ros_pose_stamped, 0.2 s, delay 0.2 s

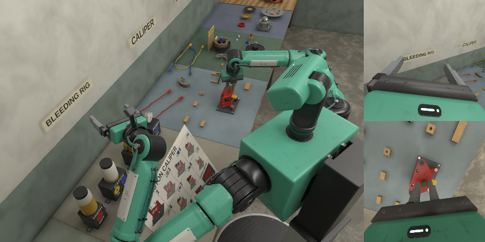R 619 -273 130, 15 -9 -99, -50 -87 1, 21. L 444 438 499, 99 9 -7, 7 -97 -22, 110. Base. Camera -224 613 1099, 59 -39 -71, -60 -80 -6
right_pose: {position: {x: 0.6190, y: -0.2727, z: 0.1301}, orientation: {x: 0.962, y: -0.258, z: 0.083, w: 0.025}}
right_gripper: {position: 0.0212}
left_pose: {position: {x: 0.4440, y: 0.4377, z: 0.4992}, orientation: {x: -0.730, y: 0.049, z: -0.673, w: 0.104}}
left_gripper: {position: 0.1100}
base: {forward: 0.0000, left: 0.0000, turn_left: 0.000}

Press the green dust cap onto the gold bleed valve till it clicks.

right_pose: {position: {x: 0.6192, y: -0.2733, z: 0.1363}, orientation: {x: 0.962, y: -0.258, z: 0.086, w: 0.024}}
right_gripper: {position: 0.0200}
left_pose: {position: {x: 0.4440, y: 0.4379, z: 0.4991}, orientation: {x: -0.730, y: 0.049, z: -0.674, w: 0.104}}
